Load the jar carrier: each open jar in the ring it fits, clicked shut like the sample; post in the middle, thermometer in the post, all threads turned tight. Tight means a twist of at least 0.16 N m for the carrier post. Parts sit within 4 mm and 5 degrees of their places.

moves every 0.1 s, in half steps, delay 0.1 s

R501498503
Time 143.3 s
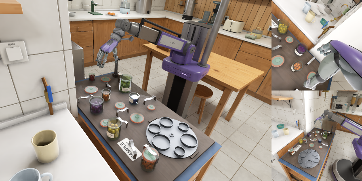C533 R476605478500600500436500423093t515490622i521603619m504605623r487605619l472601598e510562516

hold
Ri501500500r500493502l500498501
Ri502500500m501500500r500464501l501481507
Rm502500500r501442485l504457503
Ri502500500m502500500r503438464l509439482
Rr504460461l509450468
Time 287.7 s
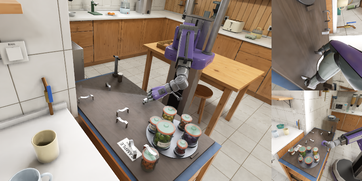C533 R545661475461577551421500439059t515494622i516602619m506535583r491531575l482532567e590611492

Rm500499496r500499496l501499496
Ri501469504m500499496r500499496l501499496
Rm500499496r500499496l500499496
R499490502m500499496r500499496
R499474502m500499496r500499496l500500498
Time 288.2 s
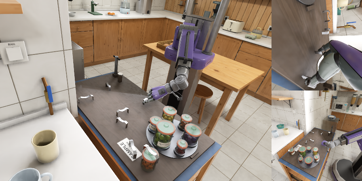C533 R545661475461576551421500439057t514496623i517603619m506533577r492529571l484530561e590611492

R499450502m500499496r500499496l500501498
R499428502m501499496r500500496
R500412491500498500500
R501408474500496500500m500500497r500500497
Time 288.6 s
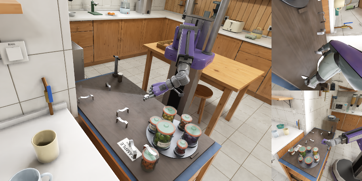C533 R545651475461577551421500439057t514496623i517603619m507532573r492528566l483531557e590603492

R505414450500492500500
R507432426502488501500
R508450409501486503500
R508464399499484502500
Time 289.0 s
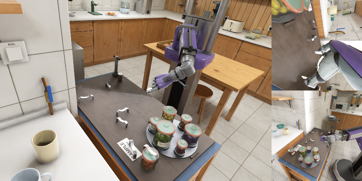C533 R546634465459577549424501435057t514496623i517603619m507532570r492528565l483531557e591589485

R510472395500482500500
R510478395500482500500
R510480395498482499500
R510482395498482499500
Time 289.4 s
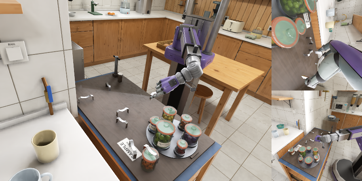C533 R548628443453576544432501427057t514496623i517603619m507532570r492528565l483531557e592585468

R510482395497482501500
R510484395497482501500
R511484398498482499500
R512486396498482499500
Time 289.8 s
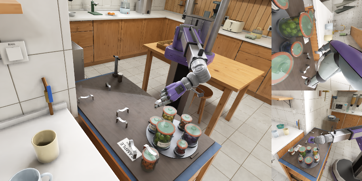C533 R550624420447576538442500419057t514496623i517603619m507532570r492528565l483531557e593582450

R511490398498482499500
R509494403498482499500
R507502422497486501500
R505512445497490501500
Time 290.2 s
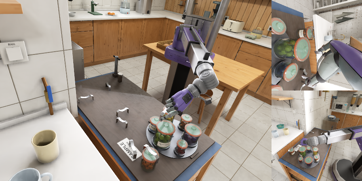C533 R552622398444576531452501412057t514496623i517603619m507532570r492528565l483531557e594580433

R502514472
R500506491
R500500500500498500500
hold
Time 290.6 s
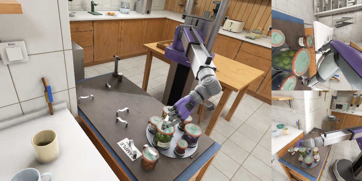C533 R553625390442576528456500410057t514496623i517603619m507532570r492528565l483531557e594582427

hold
R499518506498500499500
R501538507
R501544507t503534499i500468504r500501498l501500500
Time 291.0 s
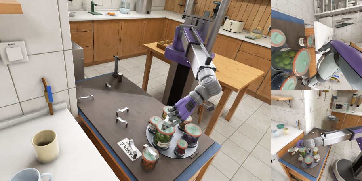C533 R553626390442576528457500410057t514496623i517603619m507532570r492528565l483531557e594584427

R501534503
R501518503
hold
hold
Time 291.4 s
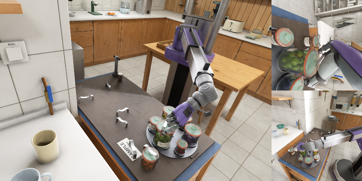C533 R553634390442576528456500410057t515495623i517603619m507532570r492529564l483531556e594590428

R499500502
hold
Rt498495499i501507498
Rt498491498i502505498
Rt498491497
Rt499492497i502506497
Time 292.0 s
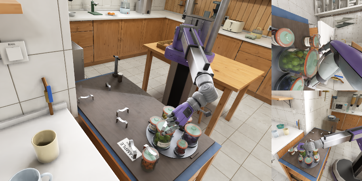C533 R553634390442577528456500410062t513492622i517606618m507532570r492529564l483531556e594590428

Rt499498499i502508496
Ri503506497
Ri502502500
Ri502499501
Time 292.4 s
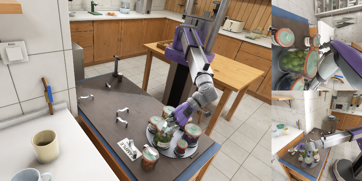C533 R553634390442577528456500410072t512486620i520614614m507532570r492529564l483531556e594591428

hold
Ri501501499
Ri501502499
hold
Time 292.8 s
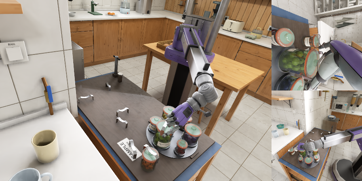C533 R553634390442577528456500410071t512486620i522613614m507532570r492529564l483531556e594591428

Ri500500501
Ri500500501
R498496504496500494500
R497496503493500486500
R496494505489500475500
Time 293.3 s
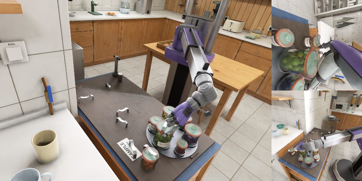C533 R553634390444579527457500410072t512486620i522614614m507532570r492529564l483531556e594590428

R494494504485500469500
R494494504482500463500
R494494504482500463500
R494494504482500463500
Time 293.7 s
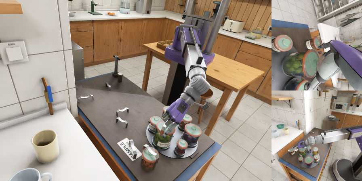C533 R553634390464592518456500410072t512486620i522614614m507532570r492529564l483531556e585585432

R493496506482500463500
R493496506482500463500
R494496504484500467500
R494498504487500475500
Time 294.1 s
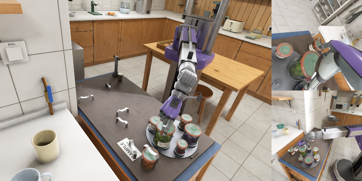C533 R553634390489599506456500410072t512486620i522614614m507532570r492529564l483531556e575582438

R497498503490500482500
R498498504494500489500
hold
hold
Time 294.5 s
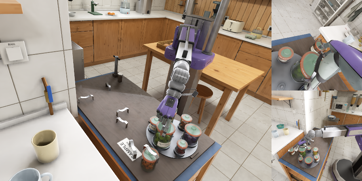C533 R553634390500600500457500410072t512486620i522614614m507532570r492529564l483531556e568582441

Rt503507502i493487505m500504517r499502514l499501515
Rt503511502i493485506
hold
Rt501503501i499496502
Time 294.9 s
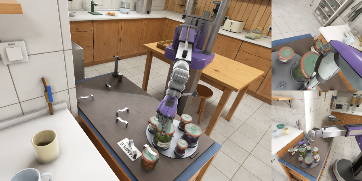C533 R553634390500600500457500410063t514492622i516605618m507535584r491530577l482531569e568582441

Rt501512502i500489503m500500499r500500498l500501499
Rt501525502i500479504m500498496r500499496l501500497
Rt502534500i501471503l502499496
Rm500498496r500499496l502500496
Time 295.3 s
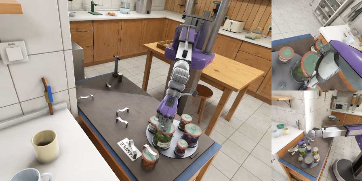C533 R553634390500600500457500410055t515495623i516595621m507535584r491531576l482532568e568582441

Rt502537497i501472501m500498496r500499496l502500496
R497500501i501472501m500498496r500499496l501499496
Rm500499496r500499496l501499496
Rt501534497i501471501m500499496r500499496l500499496
